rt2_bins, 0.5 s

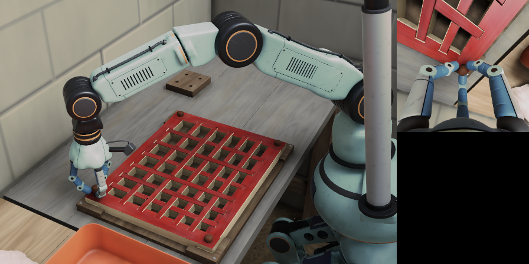R 521 359 56, 0 0 -100, 17 99 0, 19, tips 0 -17 146, 15 8 146, -16 8 146. Base. Camera -2 1186 889, 25 -78 -58, -95 -31 0

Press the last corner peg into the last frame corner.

0 128 128 130 128 128 128 209 128 127 128 129 129 128 127 129 128 128 128 128
